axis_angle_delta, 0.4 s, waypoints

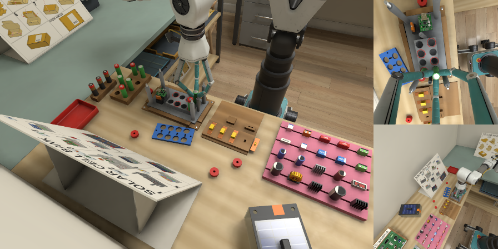R 480 -187 895, 0 0 -100, -76 64 0, 13, tips 0 -13 199, 12 7 199, -10 6 198. Base. Camera 939 54 1409, -52 -32 -79, -45 89 -7

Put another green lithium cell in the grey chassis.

position: 0.0 0.0 -0.1; gripper: 1.2; thumb: 0.0 0.0 0.0; index: 0.0 0.0 0.0; middle: -0.1 0.0 0.0
base: 0.0 0.0 0.0
